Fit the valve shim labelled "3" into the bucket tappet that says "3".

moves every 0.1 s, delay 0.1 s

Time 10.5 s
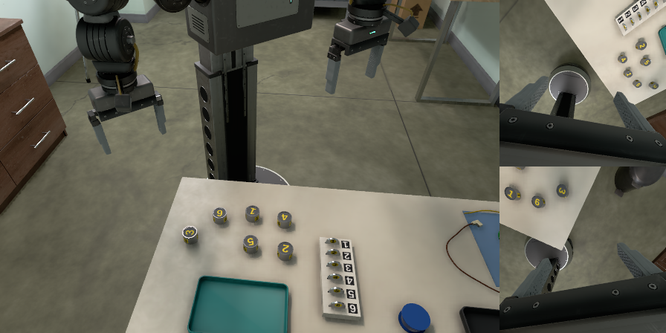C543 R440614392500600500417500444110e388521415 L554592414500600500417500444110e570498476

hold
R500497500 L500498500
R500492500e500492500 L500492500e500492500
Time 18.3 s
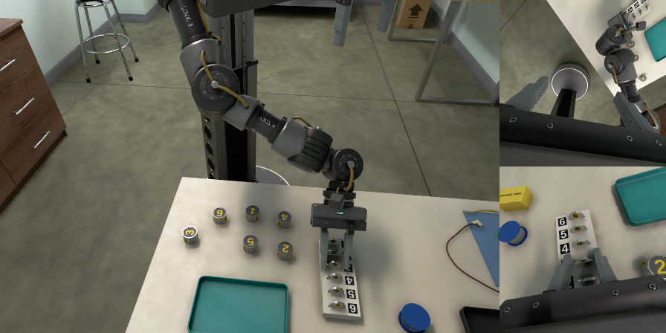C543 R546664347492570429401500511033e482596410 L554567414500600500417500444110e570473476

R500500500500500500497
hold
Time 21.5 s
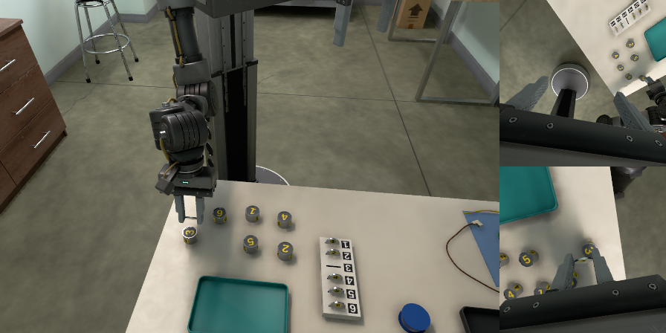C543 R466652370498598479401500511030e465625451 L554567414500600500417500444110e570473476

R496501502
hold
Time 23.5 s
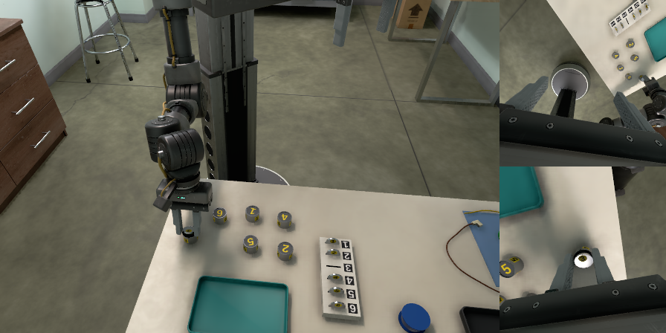C543 R464663369498598479401500511031e457626452 L554567414500600500417500444110e570473476

R500501502
R500501501
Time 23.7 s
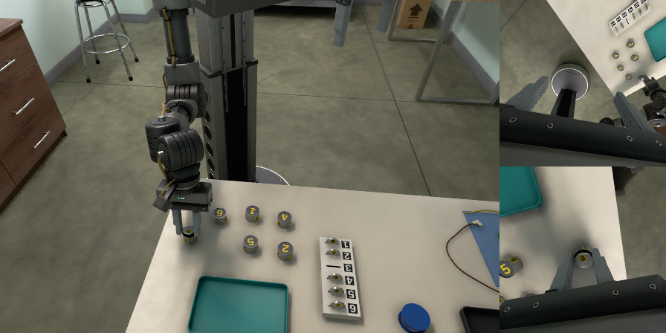C543 R464663369498598479401500511031e457626453 L554567414500600500417500444110e570473476

R500502501
hold
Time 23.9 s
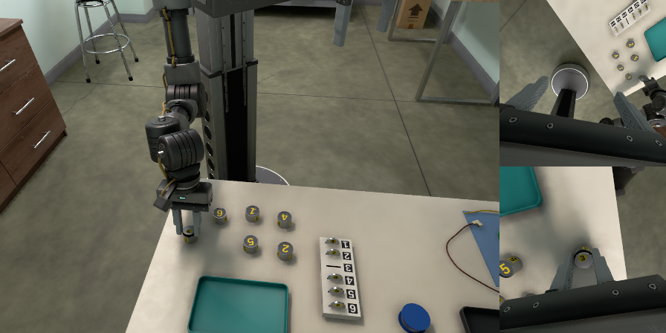C543 R464664369498598479401500511031e457626453 L554567414500600500417500444110e570473476

R500501500
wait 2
R500502500500500500510
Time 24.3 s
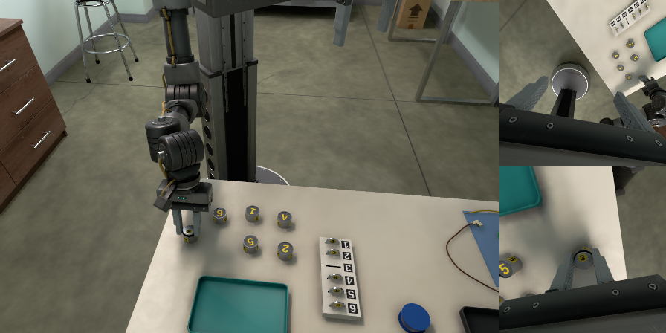C543 R464664369498598479401500511031e457626453 L554567414500600500417500444110e570473476

R500502500500500500509
hold
hold
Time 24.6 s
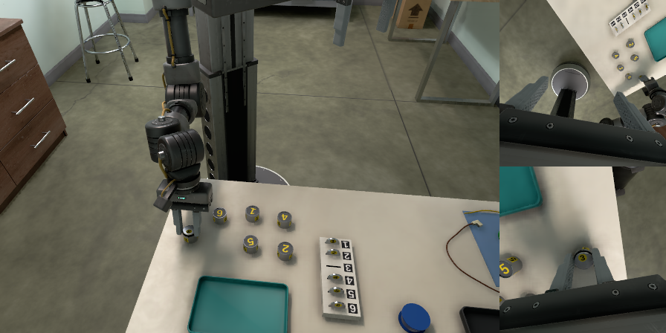C543 R464664369498598479401500511039e457626453 L554567414500600500417500444110e570473476

hold
hold
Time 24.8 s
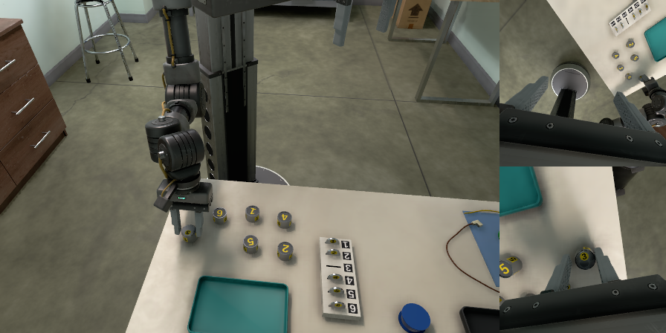C543 R464664369497598479401500511040e457626453 L554567414500600500417500444110e570473476

R500499499
R500496499
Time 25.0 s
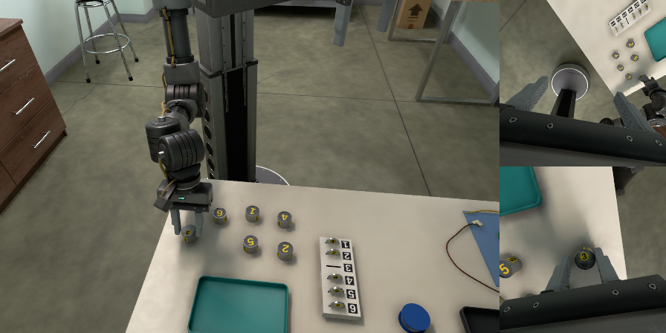C543 R464664369497598479401500511039e457626453 L554567414500600500417500444110e570473476

R500494498
hold
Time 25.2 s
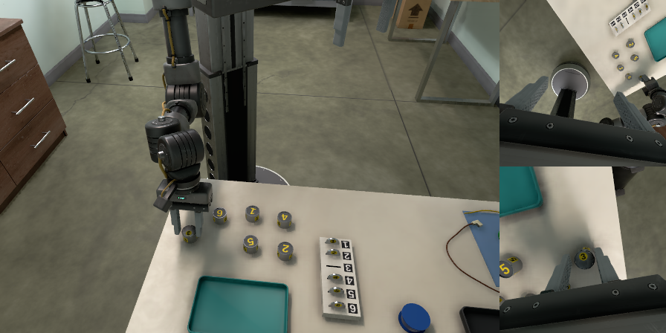C543 R464663369498598480401500511040e458626452 L554567414500600500417500444110e570473476

hold
hold
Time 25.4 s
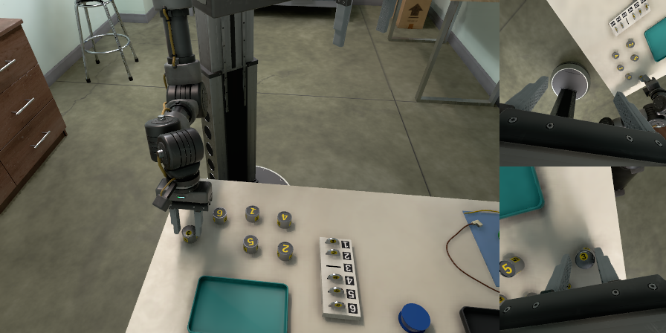C543 R464662369498598479401500511040e458626452 L554567414500600500417500444110e570473476

R500500500500500500476
R500501500
hold
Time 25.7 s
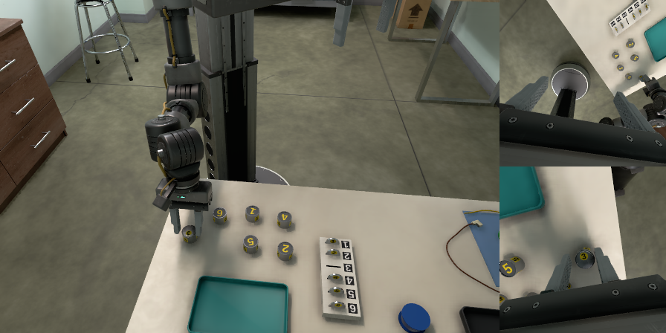C543 R464662369498598479401500511040e458626452 L554567414500600500417500444110e570473476

R500502500
R500503500
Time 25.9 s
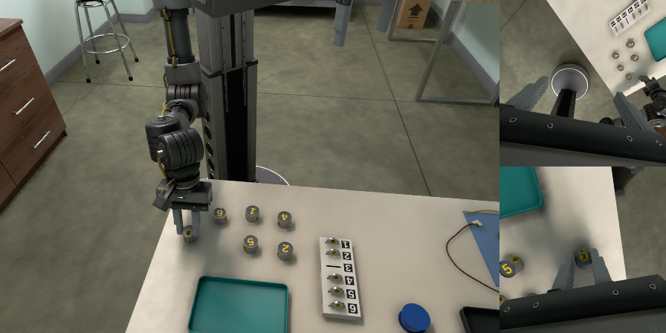C543 R464663369498598479401500511016e458626452 L554567414500600500417500444110e570473476

R500503501
R500503501
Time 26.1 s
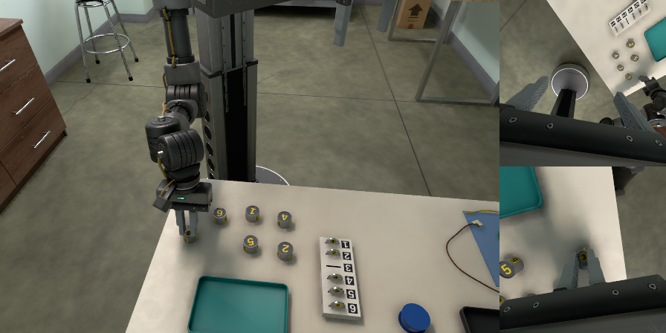C543 R464663369498598479401500511016e457626452 L554567414500600500417500444110e570473476

R500503500
R500504500
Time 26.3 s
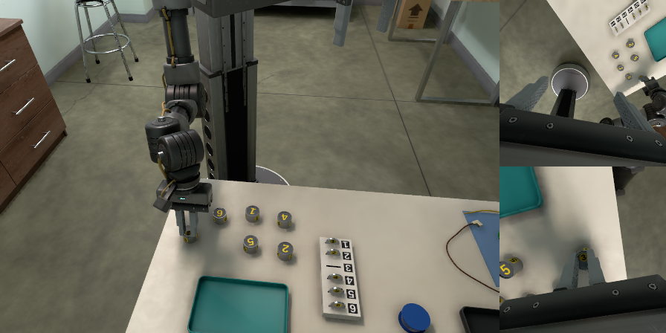C543 R464663369498598479401500511016e457626452 L554567414500600500417500444110e570473476

hold
hold
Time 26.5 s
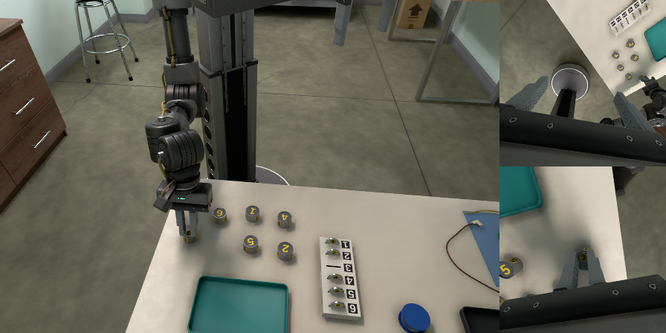C543 R464663369498598479401500511016e457626452 L554567414500600500417500444110e570473476

R500493500500500500540
R500481498500500500540
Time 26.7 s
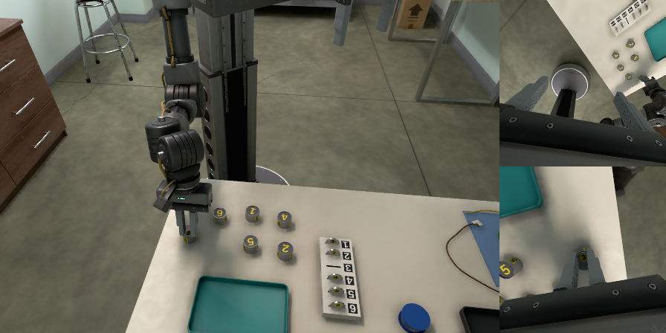C543 R464663369498598479401500511016e457626452 L554567414500600500417500444110e570473476

R502466488500500500540
R504458478500500500540
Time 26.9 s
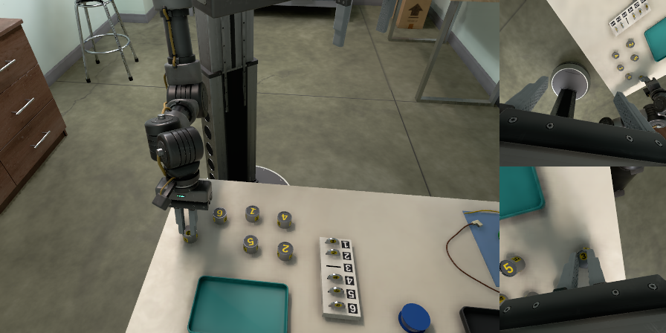C543 R464658368498598479401500511027e462625450 L554567414500600500417500444110e570473476

R504454470
R504454467
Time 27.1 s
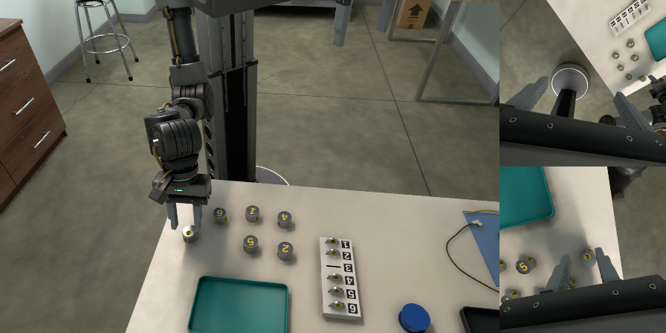C543 R465649363498598479401500511056e466621442 L554567414500600500417500444110e570473476

R504460466e511478457
R504467469
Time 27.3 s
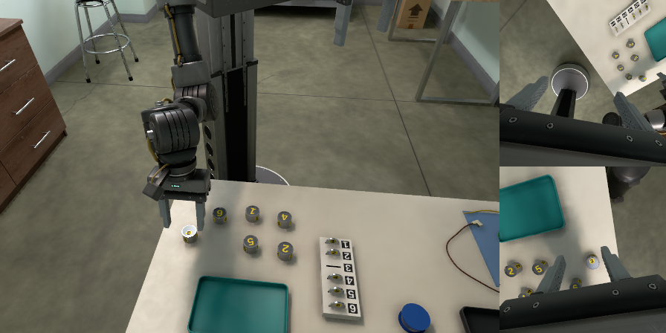C543 R466640356498598479401500511060e468617433 L554567414500600500417500444110e570473476

R502481482
R501493494
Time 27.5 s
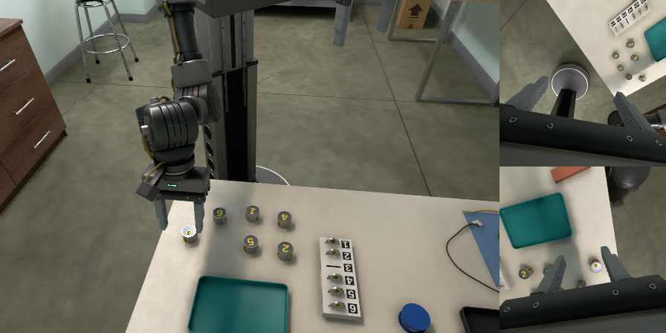C543 R467634349498598479401500511060e469614427 L554567414500600500417500444110e570473476

hold
hold
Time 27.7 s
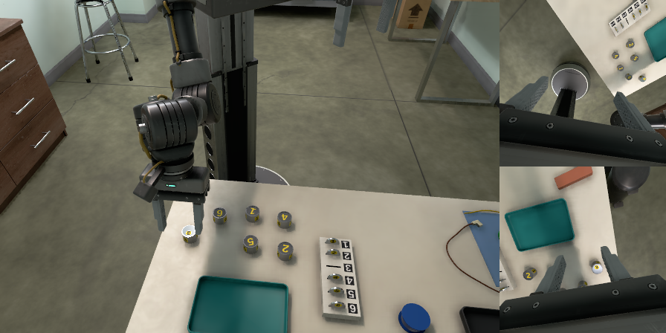C543 R467633349498598479401500511060e468614427 L554567414500600500417500444110e570473476

hold
hold
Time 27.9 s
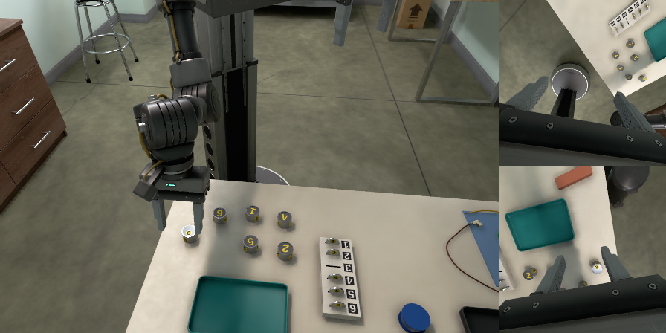C543 R467633349498598479401500511060e468614427 L554567414500600500417500444110e570473476

hold
hold
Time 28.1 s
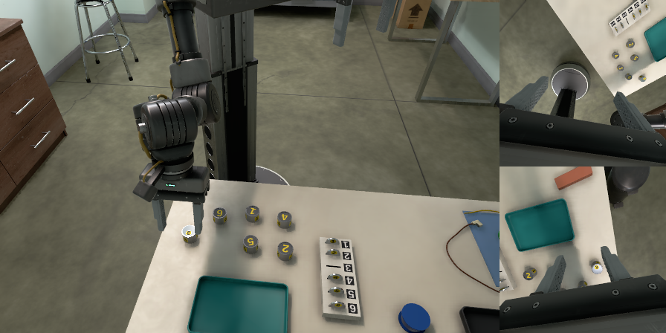C543 R467633349498598479401500511060e468614427 L554567414500600500417500444110e570473476

hold
hold
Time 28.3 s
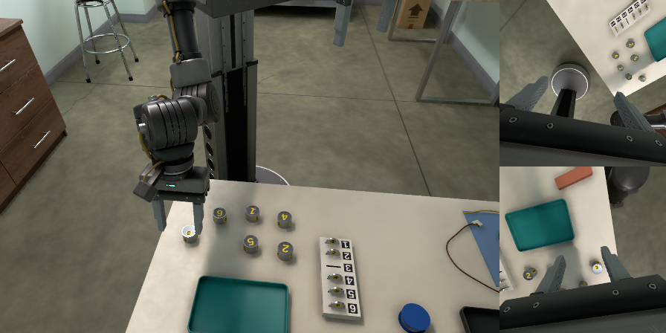C543 R467633349498598479401500511060e468614427 L554567414500600500417500444110e570473476

hold
hold
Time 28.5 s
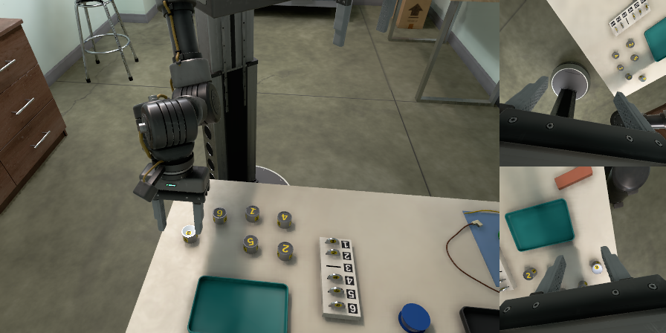C543 R467633349498598479401500511060e468614427 L554567414500600500417500444110e570473476

hold
hold
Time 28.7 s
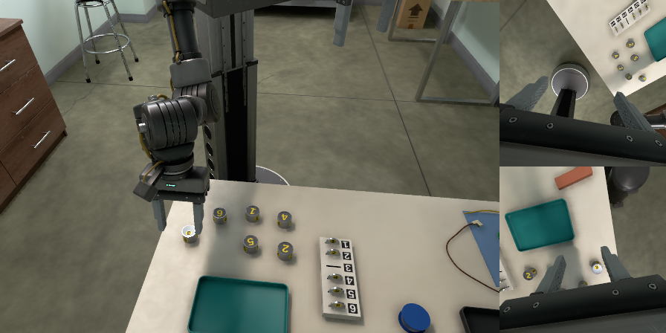C543 R467633349498598479401500511060e468614427 L554567414500600500417500444110e570473476

hold
hold
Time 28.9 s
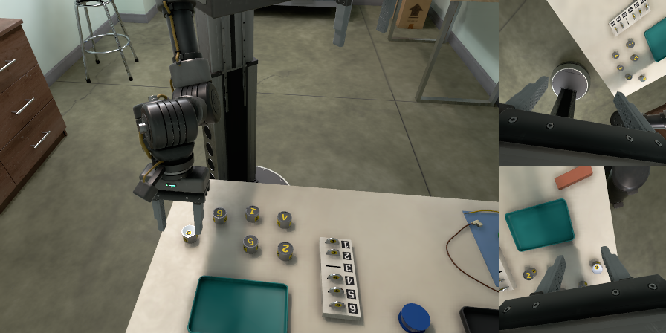C543 R467633349498598479401500511060e468614427 L554567414500600500417500444110e570473476

done
